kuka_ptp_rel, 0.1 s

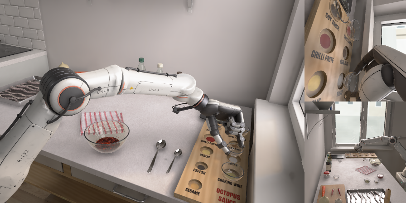R joints 26 36 70 -71 54 6, 672 -495 66, -35 -61 -71, 86 -50 1, 34, tips 22 29 177, 21 105 178, 9 64 89, -15 61 79, -31 59 72. Torso joints 285. Base. Camera -87 -526 568, 81 40 -44, 46 -88 5

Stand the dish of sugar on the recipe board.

PTP_REL {A1 0.02, A2 0.02, A3 0.05, A4 -0.03, A5 -0.06, A6 0.08}
GRIP(19.0)
